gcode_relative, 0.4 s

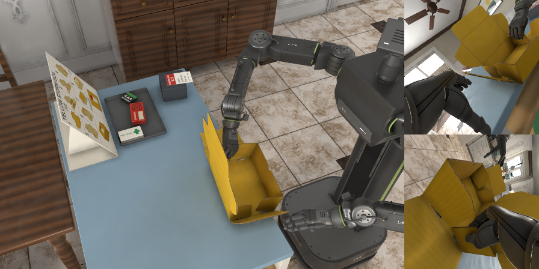R 576 -120 868, 43 -1 -90, 9 100 4, 0, tips 10 34 104, 17 44 105, 5 43 105, -10 43 102, -25 42 92. L 495 265 926, 37 -18 -91, -82 40 -41, 81, tips 12 10 103, 18 -89 104, 3 -90 105, -11 -90 102, -24 -88 86. Base. Camera 1000 731 2046, -24 -62 -74, -93 37 -1

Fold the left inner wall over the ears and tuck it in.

T1 G91 G1 X0.3 Y-0.1 Z-0.2
T2 G91 G1 X22.7 Y-51.7 Z6.0 A-0.1 B0.1 C-8.5 S80.6
